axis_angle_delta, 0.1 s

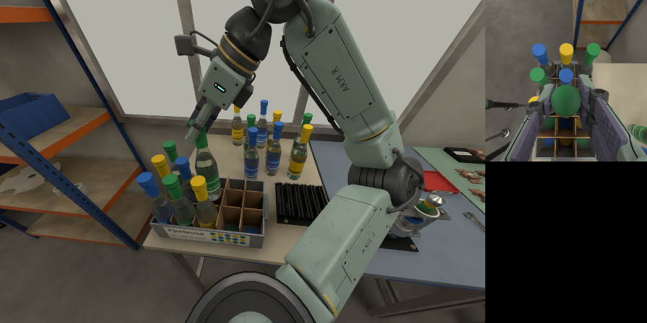R 520 135 332, 0 57 -82, 100 0 0, 30. Base. Head 6 42. Camera 239 9 508, 74 8 -67, 11 -99 0

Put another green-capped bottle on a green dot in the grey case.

position: 0.0 -0.1 -0.2; gripper: 0.1
base: 0.0 0.0 0.0
head: -0.1 -0.1
